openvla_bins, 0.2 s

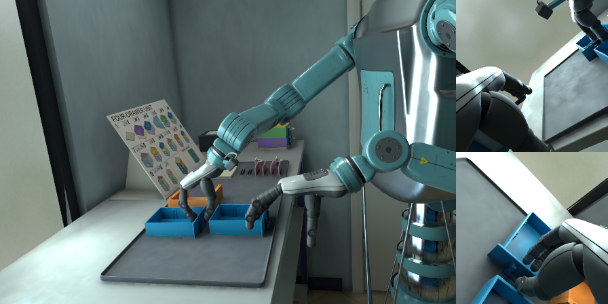R -68 151 884, 9 97 23, -97 4 23, 20, tips 15 29 125, 21 64 126, 4 64 125. L 96 141 665, -33 92 23, 94 33 6, 96, tips 15 12 123, 21 -106 124, 4 -106 125. Base. Camera 1184, -9 -97 -23

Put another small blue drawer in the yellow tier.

128 128 128 128 128 128 24 128 131 128 128 125 128 128 125 128 128 128 128 128 128 128 255 128 128 128 128 128 128 128 128 128 128 128 128
